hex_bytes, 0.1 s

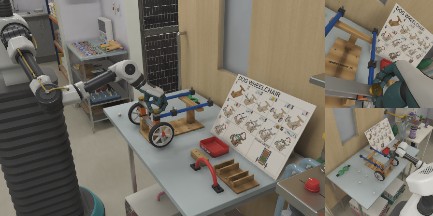R -56 563 1206, 0 100 1, 99 0 12, 19, tips 12 30 124, 24 64 125, 6 63 125, -10 43 55, -22 42 51. Base. Camera 734, -2 42 91, 100 5 0

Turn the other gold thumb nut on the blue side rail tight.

8008008007FB7F0878F49811800800800800800800800800800800800800800800800800800
